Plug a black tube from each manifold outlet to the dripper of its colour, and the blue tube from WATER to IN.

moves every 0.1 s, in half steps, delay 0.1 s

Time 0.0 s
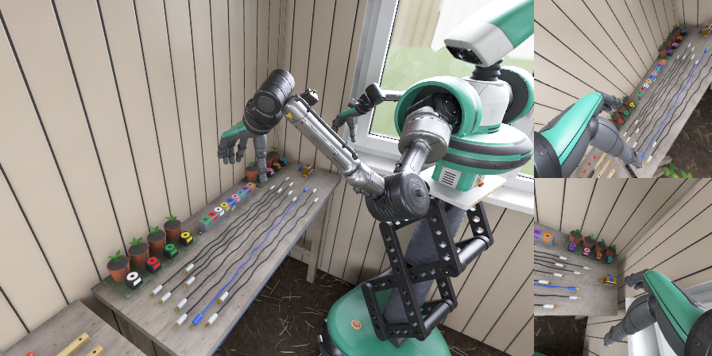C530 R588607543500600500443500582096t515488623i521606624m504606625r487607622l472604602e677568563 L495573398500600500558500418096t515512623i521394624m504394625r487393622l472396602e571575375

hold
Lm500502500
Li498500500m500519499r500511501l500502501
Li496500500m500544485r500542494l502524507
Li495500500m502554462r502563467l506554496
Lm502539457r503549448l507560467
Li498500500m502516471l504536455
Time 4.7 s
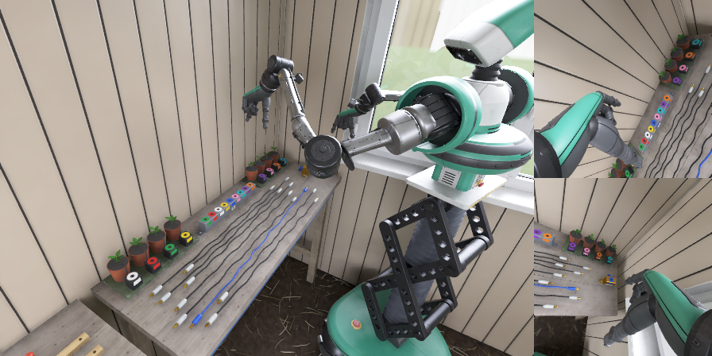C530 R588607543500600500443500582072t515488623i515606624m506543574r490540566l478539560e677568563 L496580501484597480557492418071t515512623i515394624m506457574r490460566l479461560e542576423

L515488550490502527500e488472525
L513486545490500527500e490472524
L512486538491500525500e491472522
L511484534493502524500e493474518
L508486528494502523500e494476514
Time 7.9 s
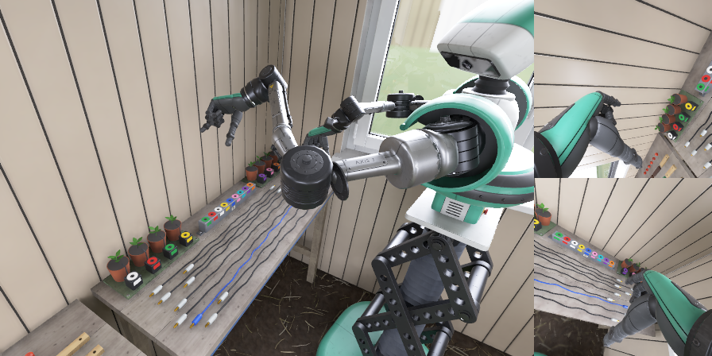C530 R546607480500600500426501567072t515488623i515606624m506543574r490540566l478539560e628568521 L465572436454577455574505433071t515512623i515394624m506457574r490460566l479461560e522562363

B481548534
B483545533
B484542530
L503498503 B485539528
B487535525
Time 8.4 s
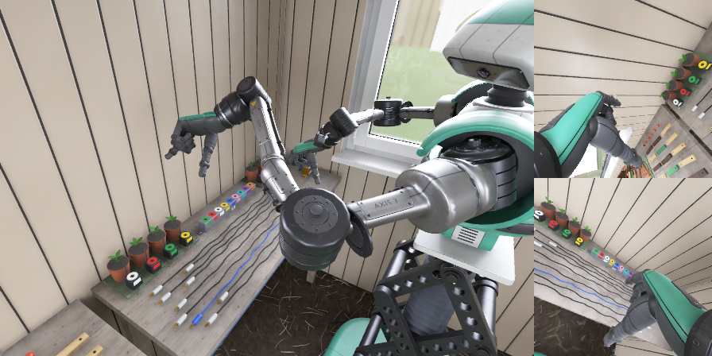C530 R532607450501600500419500559072t515488623i515606624m506543574r490540566l478539560e612568501 L457572398459577451581505441071t515512623i515394624m506457574r490460566l479461560e521562334

B489531522
B491526518
B493520515
B495514511
B497508506
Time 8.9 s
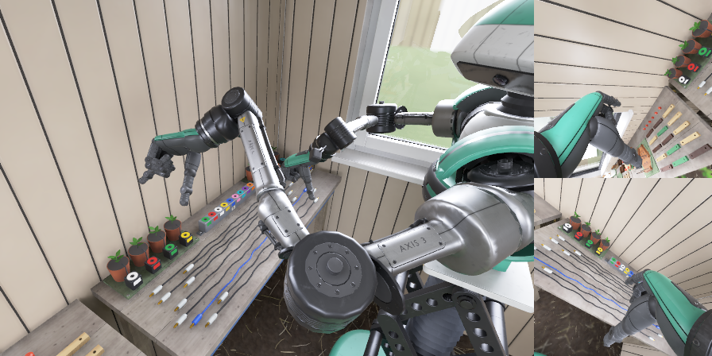C530 R525607428501600500415500553072t515488623i515606624m506543574r490540566l478539560e599568483 L453572371463577448585505447071t515512623i515394624m506457574r490460566l479461560e522562309

hold
hold
hold
hold
hold
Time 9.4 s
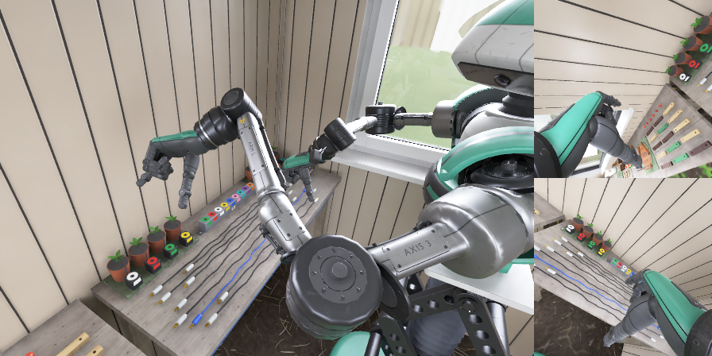C530 R525607428500600500415501553072t515488623i515606624m506543574r490540566l478539560e598568482 L454572371463577448585505447071t515512623i515394624m506457574r490460566l479461560e522562308

hold
hold
hold
hold
R500502500 L500502500
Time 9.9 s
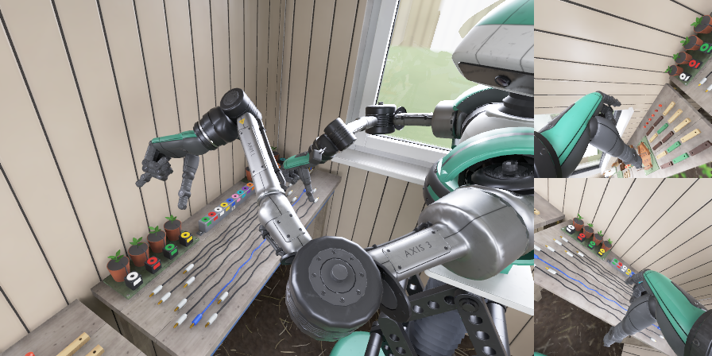C530 R525607428500600500415501553072t515488623i515606624m506543574r490540566l478539560e598568482 L454572370463577448585505447071t515512623i515394624m506457574r490460566l479461560e522562308

R500510500e499496504 L500510500e499518504
R500522500e496500507 L500522500e498538507
R500536500e493510510 L500536500e496558510
R500544500e491524508 L499544501e496566510
R499554501e491532508 L499556501e497570508
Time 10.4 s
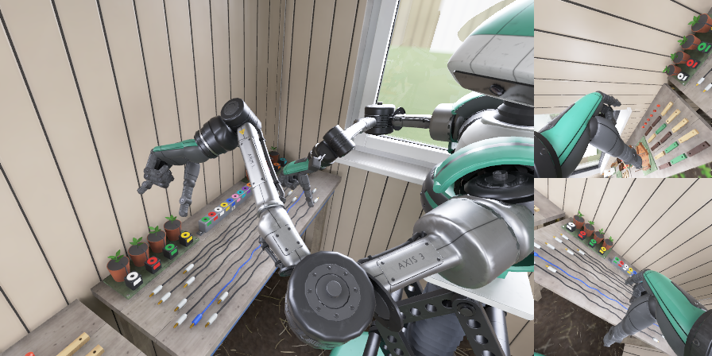C530 R524614428500600500415500553072t515488623i515606624m506543574r490540566l478539560e597570483 L453579370463577448585505447071t515512623i515394624m506457574r490460566l479461560e522572309

R499556501499500499500e493534507 L499556501e497566506
R501550501e493534507 L500550500e496560504
R503544500e490536507 L500544500499500499500e494556506
R501542499e490538507 L500542500e494556506
R500544500e489538505 L500544500e494556506
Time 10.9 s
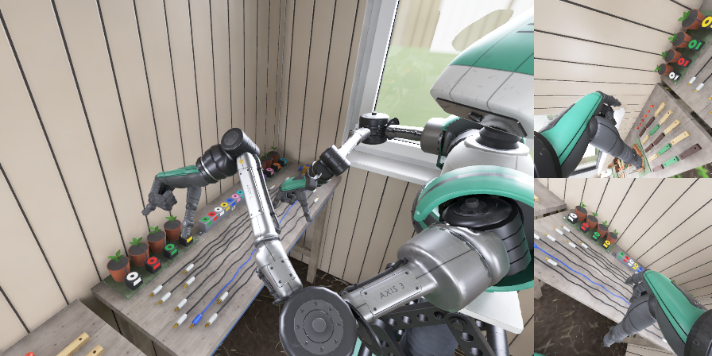C530 R525627428501600499415501553072t515488623i515606624m506543574r490540566l478539560e595580485 L453592370463577447585504447071t515512623i515394624m506457574r490460566l479461560e521588310

R500540500e489538505 L501542501e494556503
R500544500e490540507 L501546501e493558504
R500544500e487540507 L500546500e493558504
R501544501e487540507 L500544500e493558504
R501544501e487540507 L500542500e493558504
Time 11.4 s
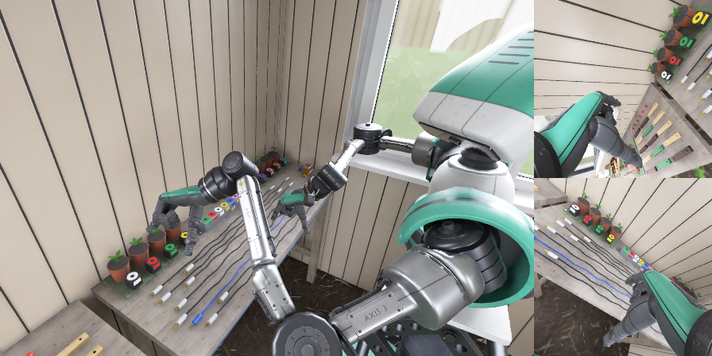C530 R524639428501600499415501553072t515488623i515606624m506543574r490540566l478539560e592590487 L453604370463577447585504447071t515512623i515394624m506457574r490460566l479461560e519603311

R500544500e487540507 L500540500e491558506
R500542500e484540507 L501540499e491558506
R500542500e484540507 L503540500e491560506
R500536500e484536507 L503536500e491560508
R501526499e484530507 L501526499e488556511
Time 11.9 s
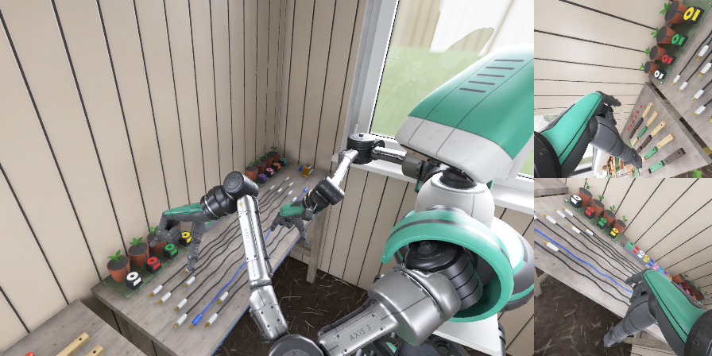C530 R524649428501600499415501553072t515488623i515606624m506543574r490540566l478539560e590598489 L453614370463577447585504447071t515512623i515394624m506457574r490460566l479461560e517615312

R501512499501500501500e489512505 L501512499501500501500e491540511
R503502500e494498503 Le496520507
hold
hold
hold
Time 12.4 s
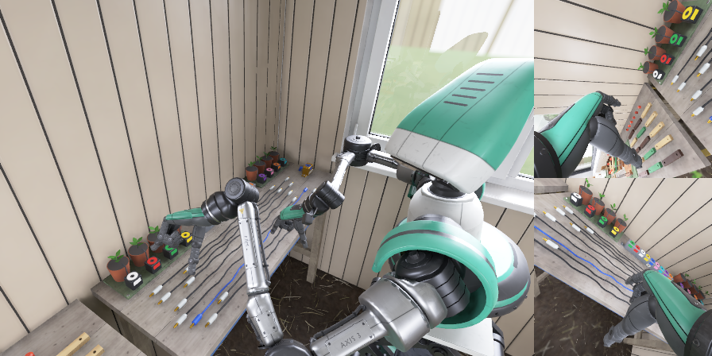C530 R525651428500600500415500553072t515488623i515606624m506543574r490540566l478539560e587601490 L454616370463577448585506447071t515512623i515394624m506457574r490460566l479461560e516623314

hold
hold
R499504496496500499500 L500500500
R500508489492500497500
R502516479485502495500e501504501
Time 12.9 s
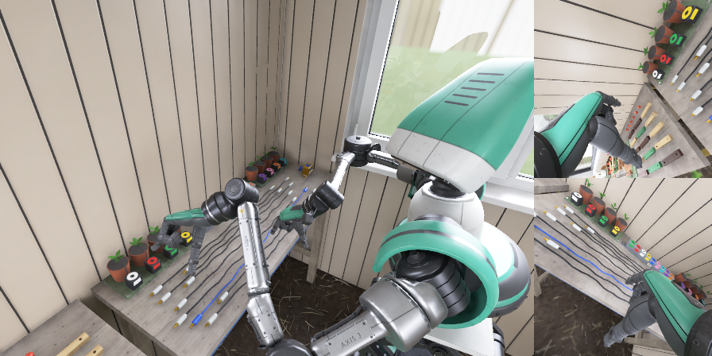C530 R524652427501600497415502553072t515488623i515606624m506543574r490540566l478539560e587602490 L454616370463577448585505447071t515512623i515394624m506457574r490460566l479461560e516623314

R503522469476502495500e503504500
R504524460468504492500e504508501
R504526452459506489500e504514501
R505526442454510486500e501516501
R505524434447512485500e504518501
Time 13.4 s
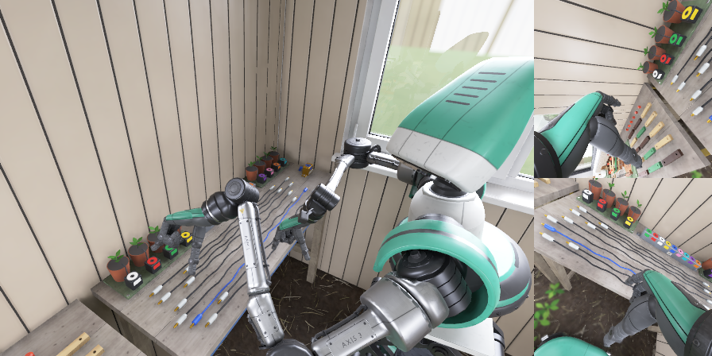C530 R525657417507596472418521553072t515488623i515606624m506543574r490540566l478539560e588603490 L454616370463577448585505447071t515512623i515394624m506457574r490460566l479461560e516622314

R504518427439516483500e504520501
R503506422431522480500e507520502
R500498419424528476500e508524503
R490482421420534475500e510526502
R480472428416542470500e510528502
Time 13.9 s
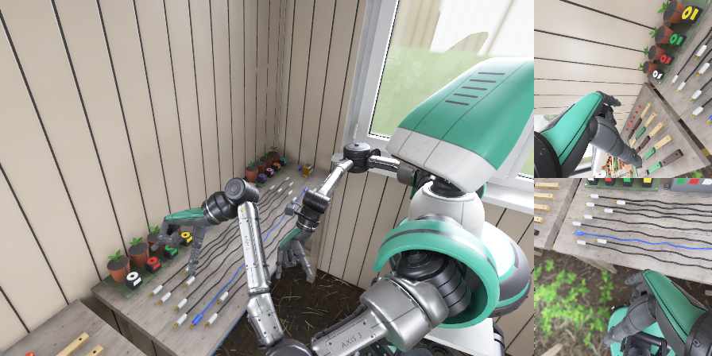C530 R526658395510563423434562542072t515488623i515606624m506543574r490540566l478539560e589608490 L453616370463577448585505447071t515512623i515394624m506457574r490460566l479461560e516623314

R467458440410548467500e510528502
R451450458407552464500e511530503
R434442480405558462500e511532500
R418442507402564459500e513532499
R406450538402570456500e516532499
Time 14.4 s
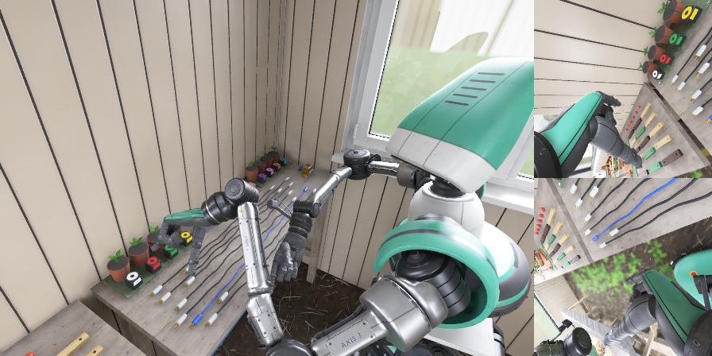C530 R513643383476491403470595498072t515488623i515606624m506543574r490540566l478539560e591615490 L453616370463577448585505447071t515512623i515394624m506457574r490460566l479461560e516623314

R398464570402574456500e516534499
R396478603400578457500
R399494631400582460500
R411506655402586464500e514528497
R426514671404588470500e511520497
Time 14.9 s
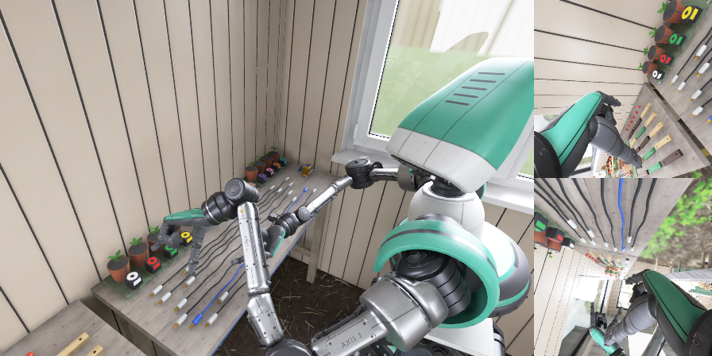C530 R483636414414452482476568431072t515488623i515606624m506543574r490540566l478539560e595625489 L453616370463577448585505447071t515512623i515394624m506457574r490460566l479461560e516623314

R449514680408588477500e513524496
R471508683410588484500e513530493
R495500680412588490500e513528493
R517490670415588493500e511528492
R537486656418584493500e512528489
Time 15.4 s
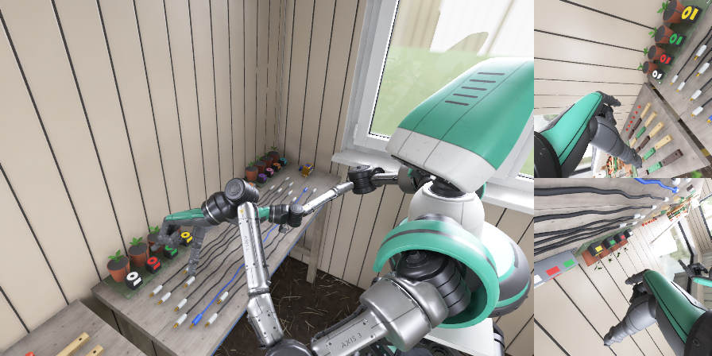C530 R478639463433486573426517435072t515488623i515606624m506543574r490540566l478539560e599631488 L453616370463577448585505447071t515512623i515394624m506457574r490460566l479461560e516623314

R554486637424578493500e512526489
R566492617429570493500e510522490
R573502596435564490500e510522490
R576510579441556488500e509520492
R575514561446548488500e510518493
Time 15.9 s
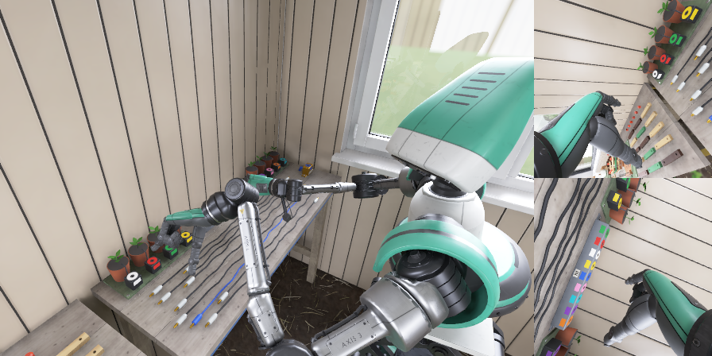C530 R496641492485542589401498484072t515488623i515606624m506543574r490540566l478539560e602637486 L453616370463577448585505447071t515512623i515394624m506457574r490460566l479461560e516623314

R574516545451542486500e510516493
R570514532456536486500e509514494
R563512522462530487500e507512496
R555510517468524490500e507510496
R545506512473518490500e504508496
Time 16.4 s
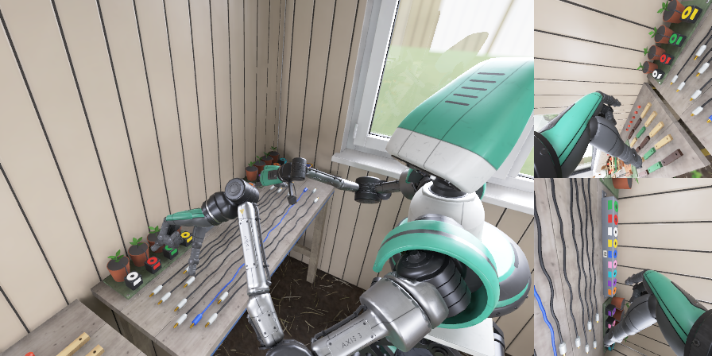C530 R514646499515572568401509513072t515488623i515606624m506543574r490540566l478539560e605641485 L453616370463577448585505447071t515512623i515394624m506457574r490460566l479461560e516623314

R535504508480514491500
R527504505486510494500
R516502502492506497500
hold
hold
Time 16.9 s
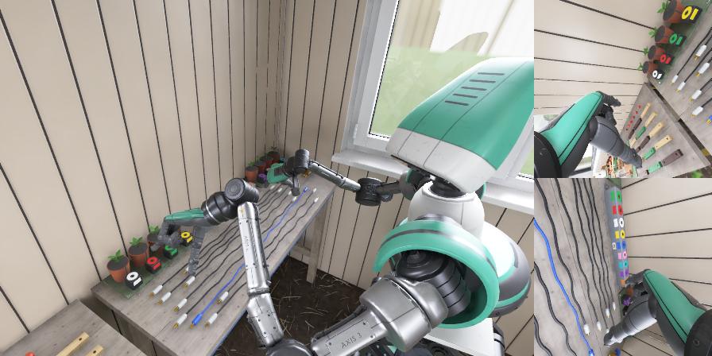C530 R521648499523578558403515519072t515488623i515606624m506543574r490540566l478539560e606642485 L453616370463577448585505447071t515512623i515394624m506457574r490460566l479461560e516623314

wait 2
R498504516500502500500t500502501i500498501 L491518508499502499500t500498501i500502501
R497510531499504499500t500507502i500493502 L480536519497504497500t500493502i500507502
R493516554499508499500t500512501i500488501 L470560532499508496500t500488501i500512501
R490522568499510499500t500513500i500489500 L461572540500510494500t500487500i500511500
R492526575497510497500t500509500i500492498 L455580543499510493500t500491500i500508498
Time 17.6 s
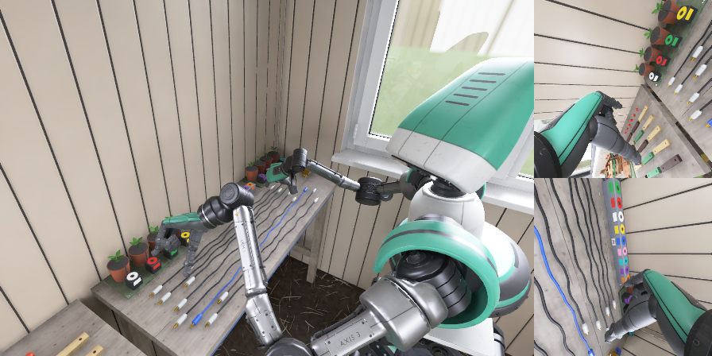C530 R520649505525578557404516521061t515494625i515597626m506543574r490540566l478539560e606641486 L450622374463577448583503445061t515506625i515403626m506457574r490460566l479461560e516625316

R490528576497508497500i500491489 L455578543499510493500i500509489
R490528576499508499500i500488483 L458580543499510493500i500512482
R492530575499510499500t500500497i501490485 L458580543500512494500t500500497i501510485
R492534575499510499500t500505492i501491493 L455578543500512494500t500495492i501509493
R490534573499508499500t501511484i501497498 L455578543499510496500t501489484i501503499
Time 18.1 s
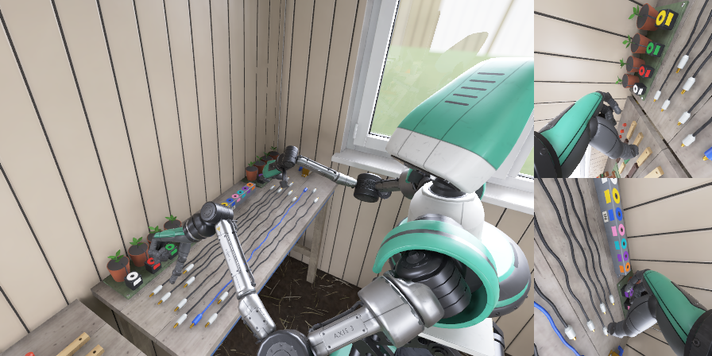C530 R518658526533579552407519530040t515505624i516576608m506543574r490540566l478539560e604637487 L438645386464579451578496437040t515495624i516424608m506457574r490460566l479461560e516631327

R489536572500508500500t501510484i501495499 L455580543499510496500t501490484i501505500
R492536569500508500500t500509490i500497500 L457578542500510494500t500491490
R493528556500508500500t500507497i500499500 L464564535500510494500t500493497i500501500
R495518538500504500500t500507498i501492498m500500499r500500499l501500499 L473548526500508497500t500493498i501508497m500500499r500499499l500500499
R497510520500502500500t500500499i500499500m500500501l501500500 L484524515t500500499i500501500m500499500r500499500l499500500
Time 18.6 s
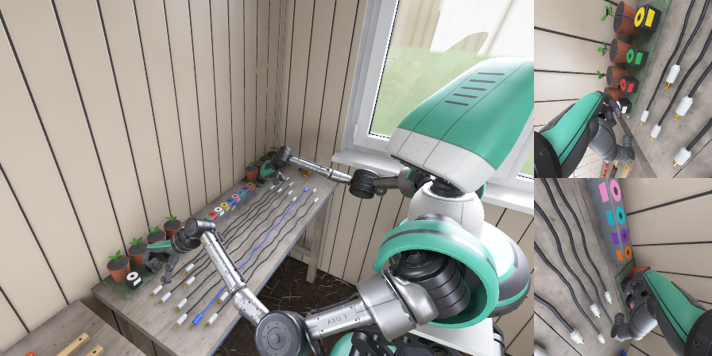C530 R516666543538579548409521537022t516520607i517571607m506543574r490540566l478539560e599633487 L428664396464580452572491431021t516480607i517429608m506457574r490460566l479461559e515633339

Rt501502500m500500501 Lt501498500m500500501l500500501
Rt500501500i500499500m500501500 Lt500499499i500501500m500500501l500500501
Rt501511497i502489496m500500497r500500498l500500498 L501498499500500500500t501489497i502511496m500500498r500500498l501499498
R501502499t500503500i500498501m501500500r500500501l500499500 L501502499t500498500i500502500m500500499r500501500l501500500
R497518494500508500500t501503501i500500502m500500501r500500501 L503518506500496500500t501498501i500500502m500500501
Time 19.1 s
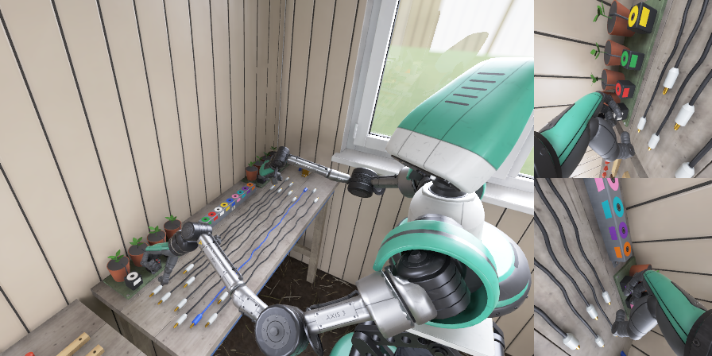C530 R516667544538579548410521537014t517525606i518565606m506544573r490540565l479539559e598633487 L426666397463580453571491430014t517475605i518435606m506456574r490459566l479461559e515633339

R494536491500514500500l500500501 L505538511500490500500t500500501r500500501l500500501
R492550489500518500500t500501500i500499500 L508554514500488500500t500500501m500500501
R494554491500518500500t500504498i501493498m500500498r500500498l500501498 L508558511500488500500t500497499i500505498m500500499r500500499l500500499
R496544493500512500500t500501500i500499500m500500501r499500500l501500500 L506550506500492500500t501491497i502509496m500500497r500500497l500500497
R493532498t500502500i500500501m500500501r500500501l500500501 L500548503t500498500i500499501m500499500r499500500l500500501
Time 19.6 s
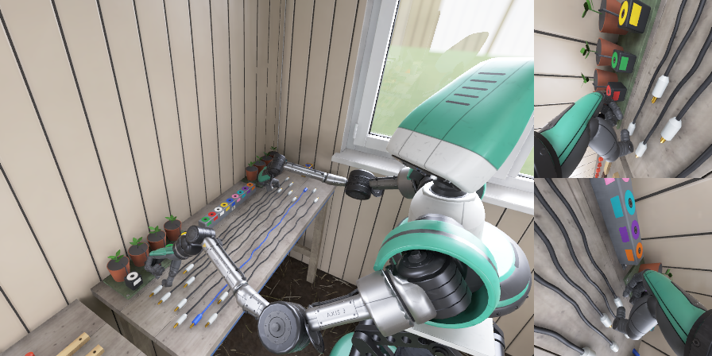C530 R516677542544579543415521548007t517530606i518561607m506544573r490540565l479539559e593633482 L429676400467581451576493436008t517471606i518439607m506457574r490460565l479461559e518637344

R491516503501500504500t500501500i500499500m500500501r500500501l500500501 L496516501499498499500i500499501m500500501r500500501l500500501
R493508504504500510500t501505498i501496499m500500497r500501498l500500498 L501506501t500502502i499496503m500500502r500500502
R493510504507500513500t501510496i501492497r500500497 L499508501t501500500i499498502
R490512504510500516500t500500501i500503502m500500501r500500501l500500501 L497510503t501496499i500502501m500500498r500500498l500500499
Ri499506503r500500502 Lt500498500i499496503m500500501r499500500l500500501
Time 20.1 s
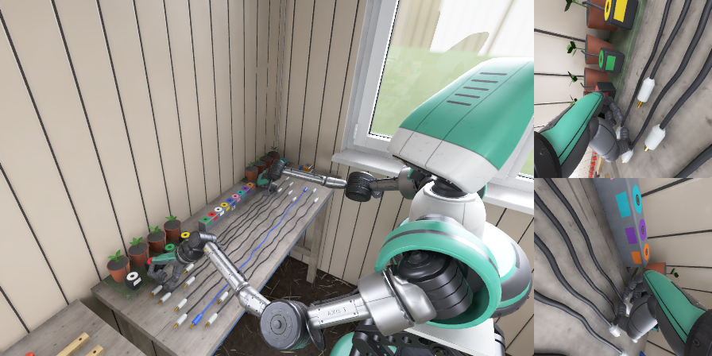C530 R513680543539580545414513550000t518537604i519555605m506543572r490540564l479539558e595636482 L428679400468581450577492437004t517469606i519443605m506457574r490460566l479461559e518637345

Rt499495503i498509505l500500501 Li499494504m500500501r500500501
R499508501500500500500t500503501i500499504 Lt500496501i500501503r500500501l500500501
Ri500498502 Lt500495500
Rt500504500i500497502 Li500503502
Rt500503500i500496501 Lt500497500i500503502
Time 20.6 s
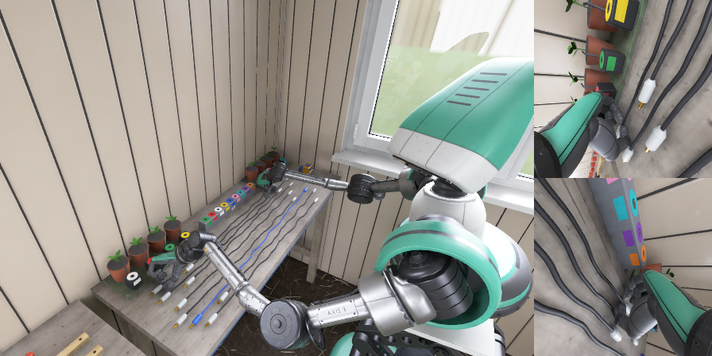C530 R512680543535581547414508550000t518536607i519556607m506543574r490540566l478539559e596637482 L428679401467581451577493437000t517463607i519445606m506457574r490460566l478461560e518637346

Lt500497500i500503502
Rt500503499i501496500 Li500504501
Rt500505499i501495500 Lt500495499
Lt501494499i501505500
Rt500501499i499500500 Li501505499
